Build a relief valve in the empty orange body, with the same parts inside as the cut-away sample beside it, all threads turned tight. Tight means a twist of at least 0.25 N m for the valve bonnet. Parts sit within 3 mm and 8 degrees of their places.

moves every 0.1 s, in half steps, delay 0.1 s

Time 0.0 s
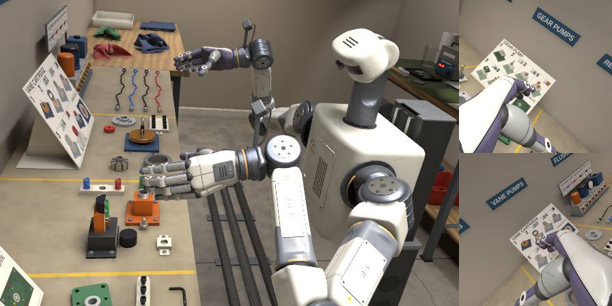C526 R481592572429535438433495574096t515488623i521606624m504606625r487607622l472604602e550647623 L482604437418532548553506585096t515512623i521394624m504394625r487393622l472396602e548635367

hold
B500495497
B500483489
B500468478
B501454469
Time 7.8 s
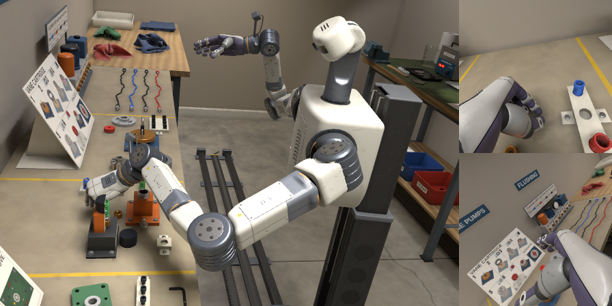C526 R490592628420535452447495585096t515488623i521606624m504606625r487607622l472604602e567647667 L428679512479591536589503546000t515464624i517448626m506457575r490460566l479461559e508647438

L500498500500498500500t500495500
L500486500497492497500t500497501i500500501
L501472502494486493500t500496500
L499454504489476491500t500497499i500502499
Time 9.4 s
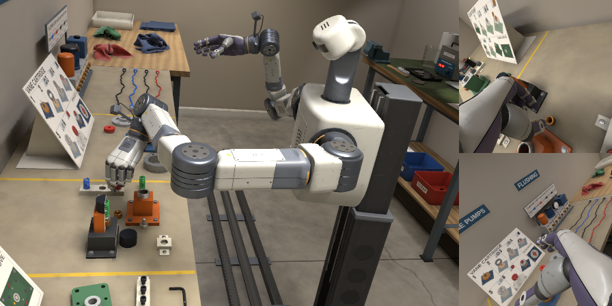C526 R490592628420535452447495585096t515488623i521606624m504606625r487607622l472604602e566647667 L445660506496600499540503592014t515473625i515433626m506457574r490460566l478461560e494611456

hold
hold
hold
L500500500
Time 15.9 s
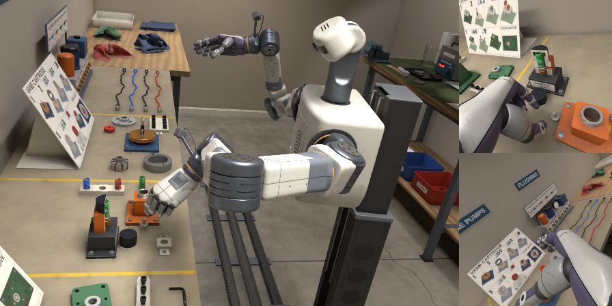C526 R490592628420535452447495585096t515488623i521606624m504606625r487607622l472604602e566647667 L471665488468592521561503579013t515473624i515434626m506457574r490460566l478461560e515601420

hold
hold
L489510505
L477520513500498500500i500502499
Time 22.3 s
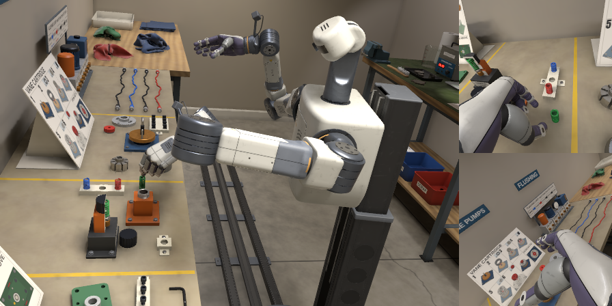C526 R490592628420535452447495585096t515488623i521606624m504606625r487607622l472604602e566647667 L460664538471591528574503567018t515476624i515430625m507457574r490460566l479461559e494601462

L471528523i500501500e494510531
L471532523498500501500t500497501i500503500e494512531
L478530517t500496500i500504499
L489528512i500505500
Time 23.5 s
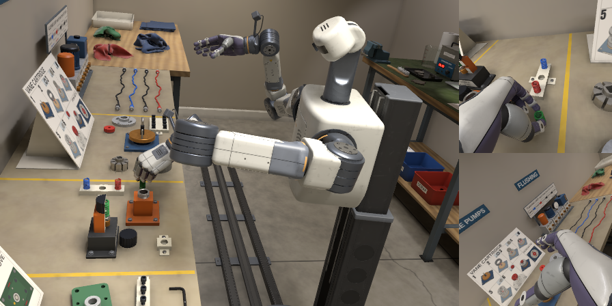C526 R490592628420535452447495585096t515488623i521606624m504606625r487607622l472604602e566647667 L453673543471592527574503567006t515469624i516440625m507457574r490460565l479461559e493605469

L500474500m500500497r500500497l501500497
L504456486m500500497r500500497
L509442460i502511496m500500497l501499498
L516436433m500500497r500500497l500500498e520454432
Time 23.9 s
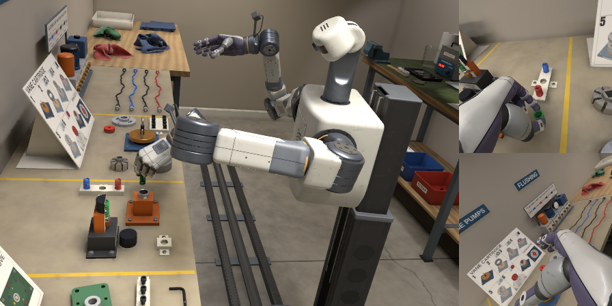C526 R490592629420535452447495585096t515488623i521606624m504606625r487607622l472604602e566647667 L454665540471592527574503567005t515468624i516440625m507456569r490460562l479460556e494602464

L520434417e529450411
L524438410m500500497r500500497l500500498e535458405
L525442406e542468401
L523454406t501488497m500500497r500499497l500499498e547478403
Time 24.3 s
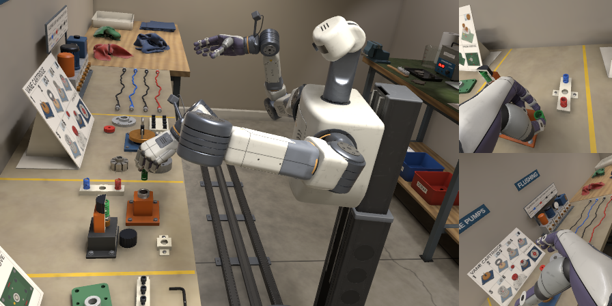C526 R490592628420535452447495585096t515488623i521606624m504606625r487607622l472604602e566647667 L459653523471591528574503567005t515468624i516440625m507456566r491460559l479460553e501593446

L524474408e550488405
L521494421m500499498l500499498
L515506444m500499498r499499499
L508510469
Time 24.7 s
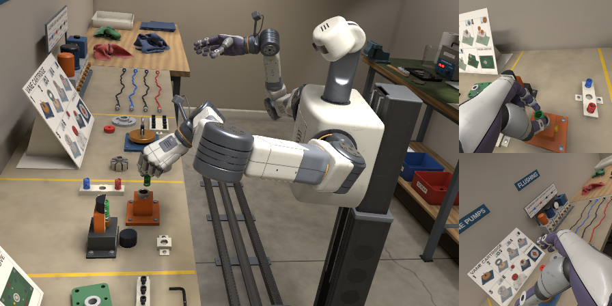C526 R490592628420535452447495585096t515488623i521606624m504606625r487607622l472604602e566647667 L463650507471591528574503567005t515468624i516440625m507455564r490459556l479459551e509592430

hold
L499502498r500498499l500499500
hold
hold
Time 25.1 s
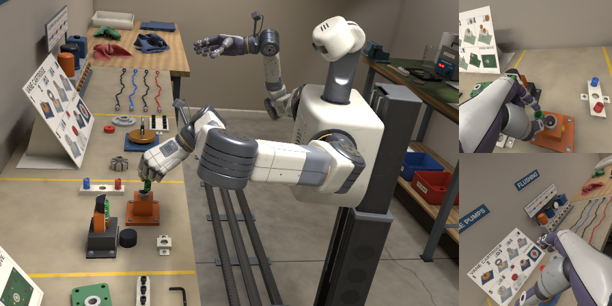C526 R490592628420535452447495585096t515488623i521606624m504606625r487607622l472604602e566647667 L463651505471592527574503567006t515468624i516440625m507455563r490457556l478458551e510593429

L490504509
L480508518
L480512518
L489512512
L497514505
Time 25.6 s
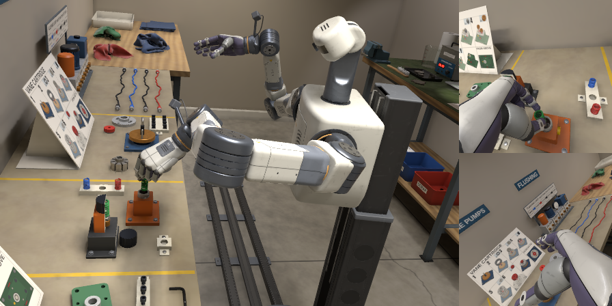C526 R489592628420535452447495585096t515488623i521606624m504606625r487607622l472604602e566647667 L460652508471592527574503567005t515468624i516440625m507455563r490457556l478458551e507594432

L500518500
L500524500
L500528500e496508501
L500528500502500499500t502488497
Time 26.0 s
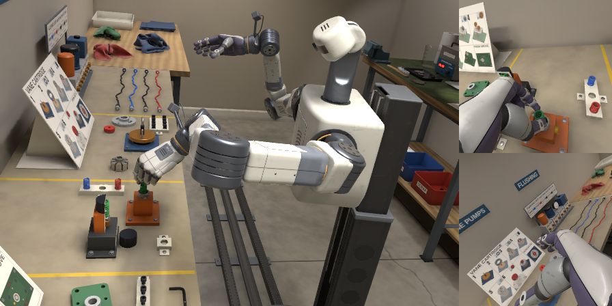C526 R490592628420535452447495585096t515488623i521606624m504606625r487607622l472604602e566647667 L460656508471592527574503567005t515468624i516440625m507455563r490457556l478458551e506596433

L500526500t502491498i501508498
L500518500t500497499i500503499
L500508500t499501500i500499500
Lt499503500i500497500
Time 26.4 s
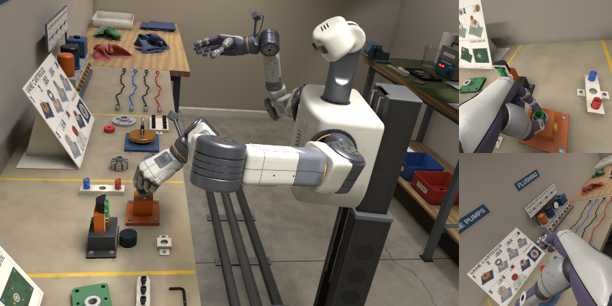C526 R490592628420535452447495585096t515488623i521606624m504606625r487607622l472604602e566647667 L460661508471591528574503567007t516468624i516439625m507455563r490457556l478458551e506598433

Lt500504500i500496500
hold
Lm500501503r500502502l500501502
Lt500501500i500498500m500501507r500501504
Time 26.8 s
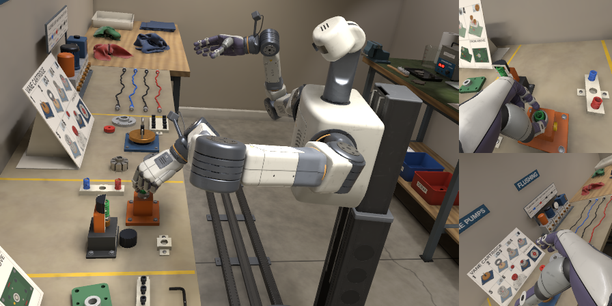C526 R490592628420535452447495585096t515488623i521606624m504606625r487607622l472604602e566647667 L460661509471591528574503567012t515472624i516435625m507455563r490457556l478458551e506598433

L500492500499496498500t500501500m500501508r500502507l501502506
L498478501496488495500m499500506l500501503
L499466496495478491500t500502500i499498500m499500502r500501503l501502504
L500464485494472487500m500500502r500500502l501501503
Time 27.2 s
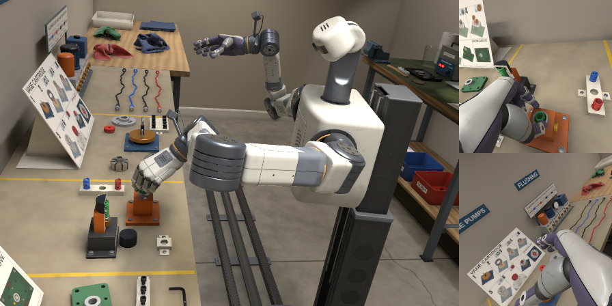C526 R490592628420535452447495585096t515488623i521606624m504606625r487607622l472604602e566647667 L460658508472592526571502571014t515473624i516433625m506457571r490459562l478460556e505596435

L503472468496468485500t500504500i499496500m500500502r500500502
L504482455495466483500i500497500m500500502r500500502l500500502e504482501
L503492445493466483500t500505500i500496500m500500502r500500502e506486498
L503498443493466483500i500497500
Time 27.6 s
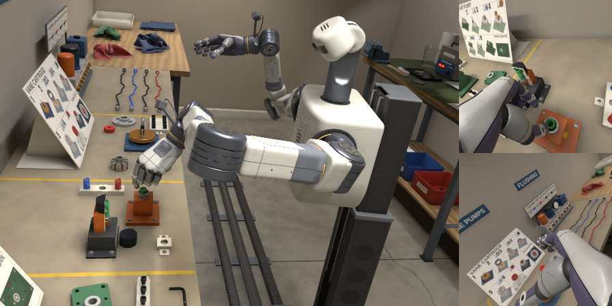C526 R490592628420535452447495585096t515488623i521606624m504606625r487607622l472604602e566647667 L461653501477596517553498585019t515477624i515429625m506457573r490459565l479461559e506593436

L505504445493468483500t500505500i500495500e506494492
L504506447493468483500e506482500
L502512448493466483500t500505500i500495500e505476505
L502518449493466483500e504478507
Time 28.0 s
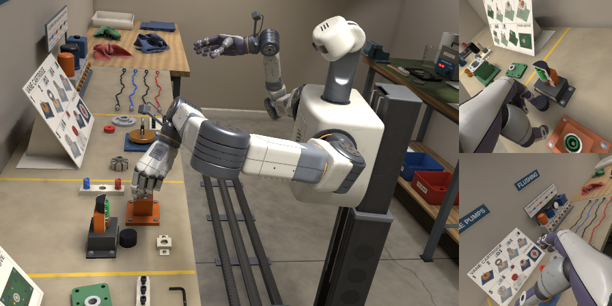C526 R490592628420535452447495585096t515488623i521606624m504606625r487607622l472604602e566647667 L462654490486599508532497595027t515482624i515424625m506457574r490459566l479461559e507590435

L501528452493466483500t500505500i500496500e500490506
L502540456493466483500i500497500e493508506
L500542465496470485500t500504500i500497500e490516507
L501536475497478488500i500498500e492508509
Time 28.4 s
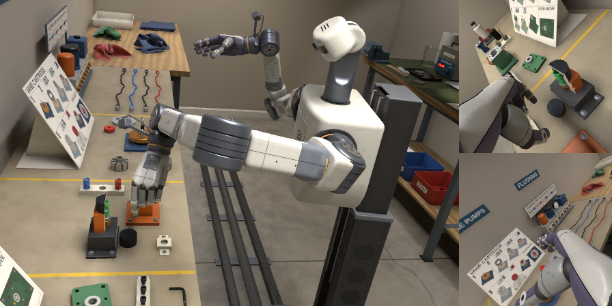C526 R490592628420535452447495585096t515488623i521606624m504606625r487607622l472604602e566647667 L463660480496600502509499600034t515487624i515420625m506457574r490459566l479461559e506590437

L500524485498486492500
L500510494
L499502498498498501500
hold
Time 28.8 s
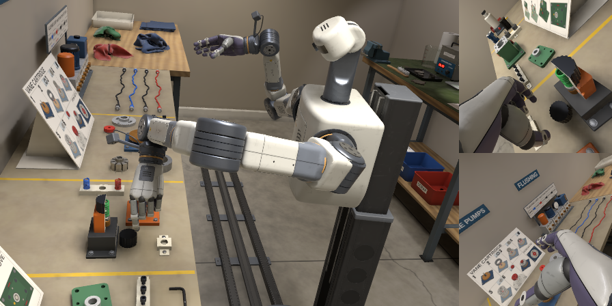C526 R490592628420535452447495585096t515488623i521606624m504606625r487607622l472604602e566647667 L463664477500600500500500600036t515489624i515418625m506457574r490459566l479461559e505591438

hold
L492508500
L483520499
L474532497
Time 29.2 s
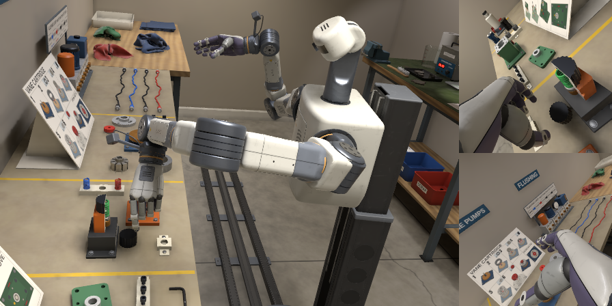C526 R490592628420535452447495585096t515488623i521606624m504606625r487607622l472604602e566647667 L462665477500600500500500600036t515489624i515418625m506457574r490459566l479461559e504592438

L472540498t500498500i500501500
L477538498
L483534499t500499500
L489528499t500495500i500505500m500500499
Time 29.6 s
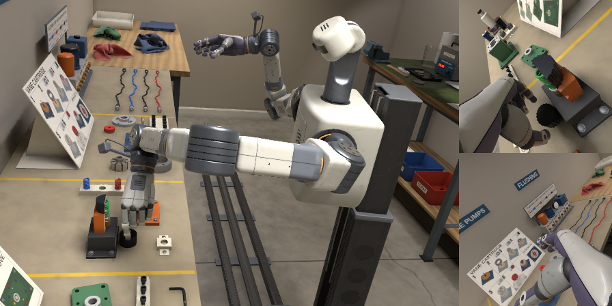C526 R490592628420535452447495585096t515488623i521606624m504606625r487607622l472604602e566647667 L457673477500600500500500600035t515487624i515419625m506457574r490459566l479461559e502597441

L496524499m500499500
L498516499i500505500
Lt500496500i500505500m500500501
L500502500t500496500i500505500
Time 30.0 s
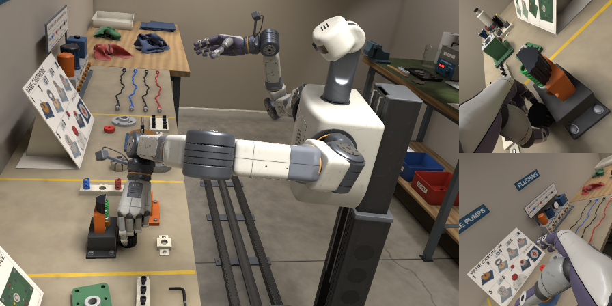C526 R490592628420535452447495585096t515488623i521606624m504606625r487607622l472604602e566647667 L456677477500600500500500600028t515483624i515424625m506456574r490459566l479461559e501599441

Lt500496500i500504500
Lt500498500i500503500
Lt501492499i501509499m500500497r500500498l500500499
Lt501485497i502516497r500500497l501500497
L500492500502502499500t501484496i502517496m500500497
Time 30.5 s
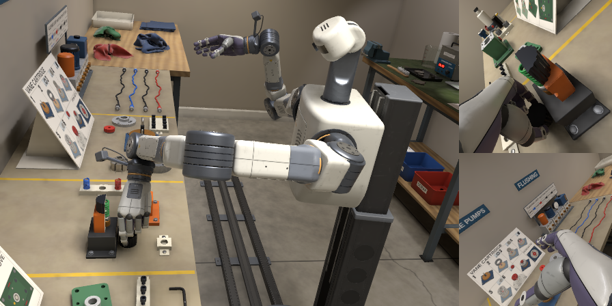C526 R490592628420535452447495585096t515488623i521606624m504606625r487607622l472604602e566647667 L456677477500600500500500600024t515480624i515427626m506456572r490459564l479461558e501599441

L500476500502506499500t501482496i502518496m500500497r500500497l501499497e507478496
L500450500500512500500m500500497r500500497l501499497
L500424500500516500500m500500497
L505408511500522500500m500500497r500500497l500500498
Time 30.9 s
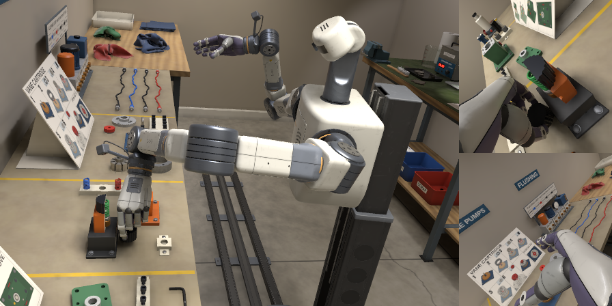C526 R489592628420535452447495585096t515488623i521606624m504606625r487607622l472604602e566647667 L456669477500600500507500600023t515480624i515427625m506456569r490459561l479460554e504593439

L511404530500528500500
L523422558500532500500m500500497r500499497l500500498
L532454584500532500500e498464536
L539482599500530500500m500500497l500499498e488472553
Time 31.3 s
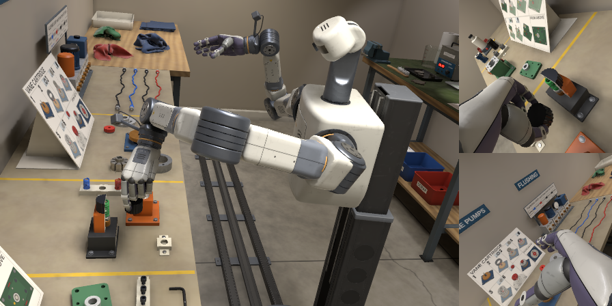C526 R490592628420535452447495585096t515488623i521606624m504606625r487607622l472604602e566647667 L460654487500600501527499596023t515480624i515427625m506456565r491459558l479460552e506585441

L540494603500526500500m500499498r499499498e488462568
L533498586500520500500e490468561
L525498559500514500500e492480546
L516500533499510498500e494494524
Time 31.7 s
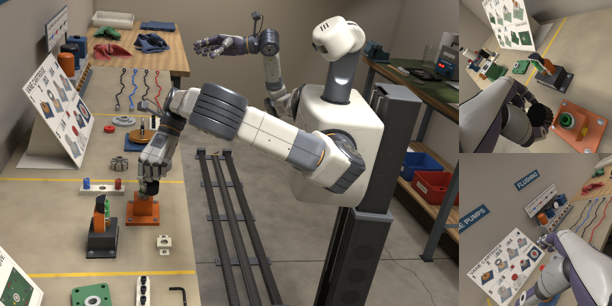C526 R490592629420535452447495585096t515488623i521606624m504606625r487607622l472604602e566647667 L466653504500600500541500591024t515480624i515427625m506455563r490458556l478459551e503579453

L506500513
hold
hold
hold
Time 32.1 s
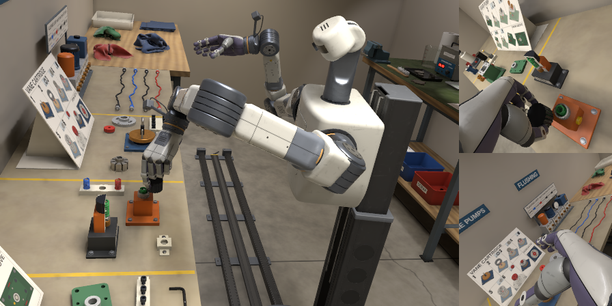C526 R490592628420535452447495585096t515488623i521606624m504606625r487607622l472604602e566647667 L467653506500600500543500590024t515480624i515427625m506455563r490458556l478459551e503579455

L487500506
L472502512
L461504517
L463508517501500502500
L476514511
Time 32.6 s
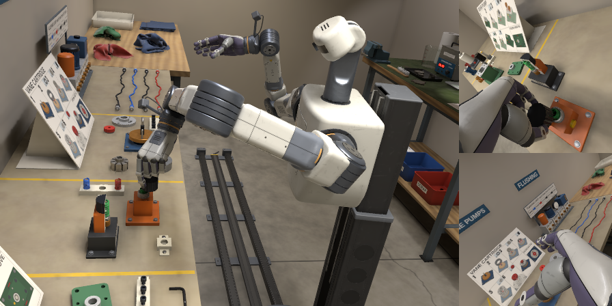C526 R490592628420535452447495585096t515488623i521606624m504606625r487607622l472604602e566647667 L462654508501600500543500590024t515480624i515427625m506455563r490458556l478459551e501581458

L489522505
L498522501
L500518500
L500512500
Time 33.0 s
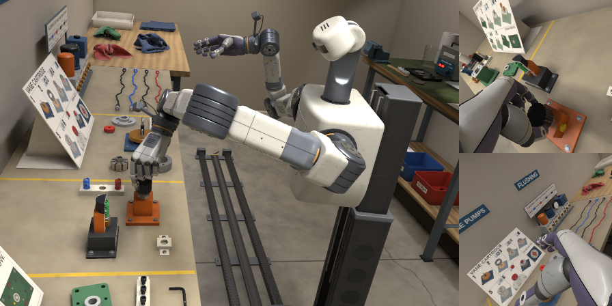C526 R490592628420535452447495585096t515488623i521606624m504606625r487607622l472604602e566647667 L459658509500600500543500590024t515480624i515427625m506455563r490458556l478459551e500584459

L500512500
hold
hold
hold
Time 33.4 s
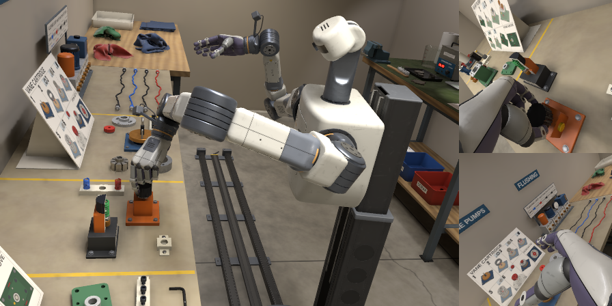C526 R490592628420535452447495585096t515488623i521606624m504606625r487607622l472604602e566647667 L459660509500600500543500590024t515480624i515428625m506455563r490458556l478459551e499585460

hold
L500500500500542500500t503480496i502520495m500500499r500499500l500499500e513488471
L500500500500584500500t503479496
L499500498502608499500t503479495e532488416
L499500498502610499500
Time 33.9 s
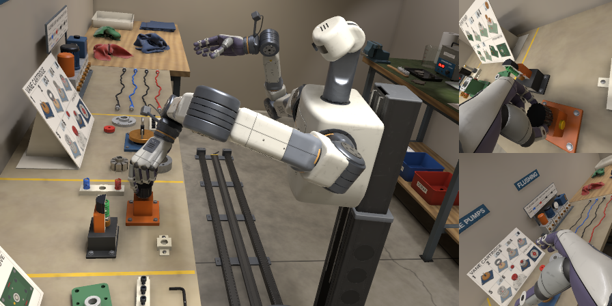C526 R490592628420535452447495585096t515488623i521606624m504606625r487607622l472604602e566647667 L459660509500600500572500569024t516480624i514428625m507455563r490457556l478458551e503583450

L499500498500612500500e541506403
L500500500501610502500
L500500500501608502500t499479495i503520495e544520413
L499500498502606499500
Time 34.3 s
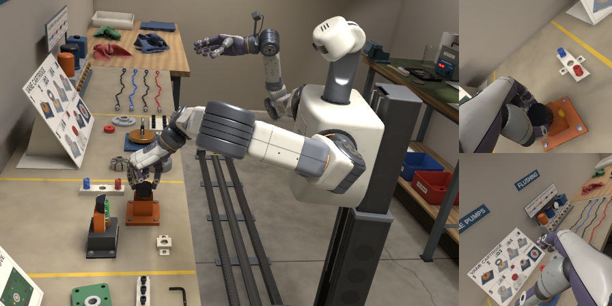C526 R490592628420535452447495585096t515488623i521606624m504606625r487607622l472604602e566647667 L460660509500600500600500500024t517480624i514428625m507455563r490457556l478458551e511585432

L498500499502596499500e535512446
L498500499502584499500
L498500499501576502500t498479495
L498500499502572499500
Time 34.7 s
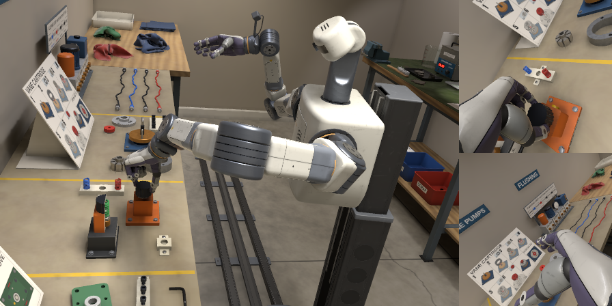C526 R490592628420535452447495585096t515488623i521606624m504606625r487607622l472604602e566647667 L460660509500600500580500440024t517480624i515428625m507455563r490457556l478458551e516588423

L498500499502570499500e496556480
L496500499502570499500
L498500499500578500500
L496500499499586498500t497479495
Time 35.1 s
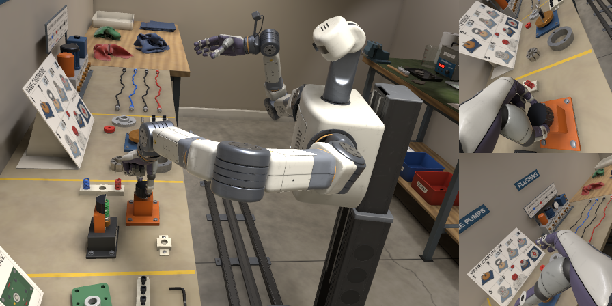C526 R490592628420535452447495585096t515488623i521606624m504606625r487607622l472604602e566647667 L460660509499600500542500409024t517480624i515428625m507455563r490457556l478458551e515599421

L496500499499594498500
L496500499501602498500e453544553
L496500499501610498500
L496500499499612498500e442520589
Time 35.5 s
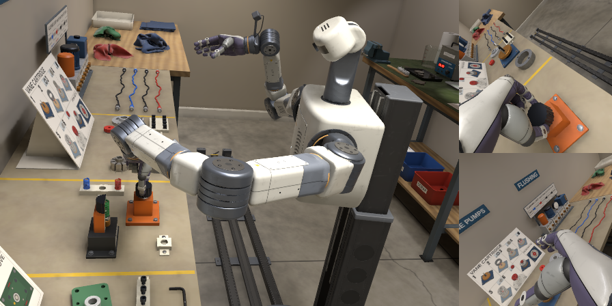C526 R490592628420535452447495585096t515488623i521606624m504606625r487607622l472604602e566647667 L460660509499600500478500403023t517479624i515427625m507455563r490457556l478458551e506608430

L496500501499612498500t495480495i503522494
L496498501499612498500e452502603
L496500501499612498500
L496500501498612501500e466490601
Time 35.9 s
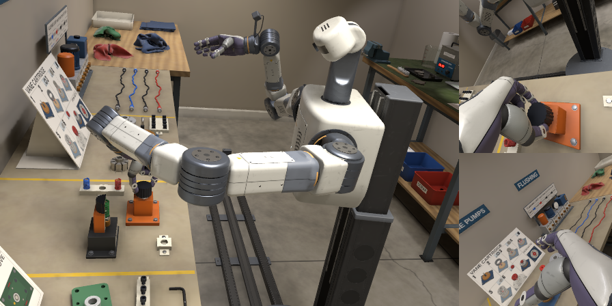C526 R490592628420535452447495585096t515488623i521606624m504606625r487607622l472604602e566647667 L460660509499600501416500446023t515478624i515426626m507455563r490457556l478458551e497610448

L497500503498596499500t499490498i501513498e480484583
L497498505498562499500t501499500i500502500e487478558
L499498504499532498500t501502500i500498500
L499500502t500504500i500497500
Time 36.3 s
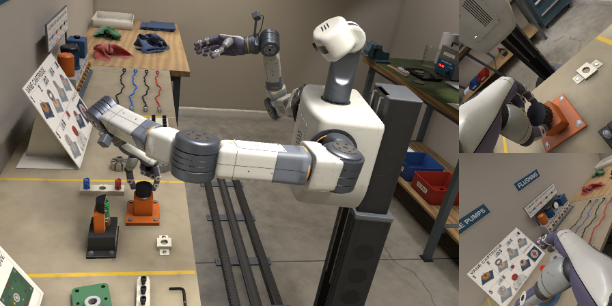C526 R490592628420535452447495585096t515488623i521606624m504606625r487607622l472604602e566647667 L459660509500600501400500498024t515479624i515424626m507455563r490457556l478458551e494607460

Lt500507500i500496500m500501502r500501502l500501501
Li500496500m500501506r500503503l500502504
Lm500501509r500502506l501503504
L502500499498496501500t500501500i500500499m500501507r500500504l501501505
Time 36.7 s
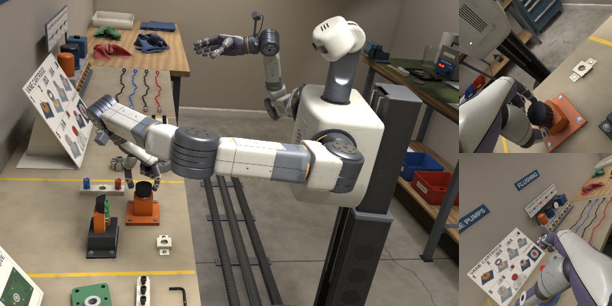C526 R490592628420535452447495585096t515488623i521606624m504606625r487607622l472604602e566647667 L459660509500600501400500501032t515485624i515420626m507457567r490459559l478460553e494607460

L502500499498462501500m500500505r500500503e506494476
L500500500500420500500i500501500r500500502l500500503
L499500498502394499500m500499502r500500502
L499498498502388499500r500500502l500500502e534500401
